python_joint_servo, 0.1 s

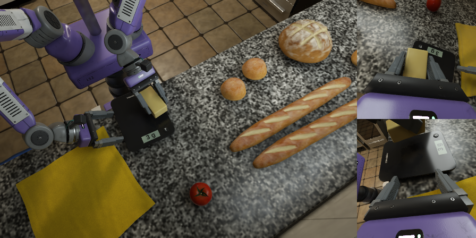R joints 12 33 -4 106 46 56 47, 460 -113 27, 8 81 -57, 100 -10 0, 94. L joints -2 30 32 128 72 -53 117, 487 42 74, 73 7 -68, 10 -100 0, 56. Torso joints 249. Camera 841 -53 724, -38 18 -91, 51 86 -4
right.servo_j([0.207, 0.578, -0.073, 1.852, 0.807, 0.984, 0.822])
right.gripper.move(0.094)
left.servo_j([-0.031, 0.519, 0.559, 2.228, 1.264, -0.931, 2.033])
left.gripper.move(0.056)
torso.move(0.249)

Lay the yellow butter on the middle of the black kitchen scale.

right.servo_j([0.207, 0.577, -0.073, 1.853, 0.808, 0.982, 0.822])
left.servo_j([-0.057, 0.511, 0.574, 2.266, 1.272, -0.956, 2.068])
left.gripper.move(0.053)
